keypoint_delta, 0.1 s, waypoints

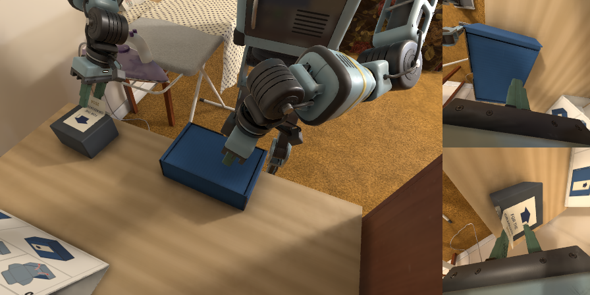R -340 456 519, -43 87 -26, -42 -44 -79, 31. L 36 435 317, -27 96 4, -40 -7 -91, 0. Base. Camera 565, 3 78 63, 100 -4 0

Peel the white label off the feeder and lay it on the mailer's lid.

R504501507486486475512514524 L501500501498500500498500500 B500500500
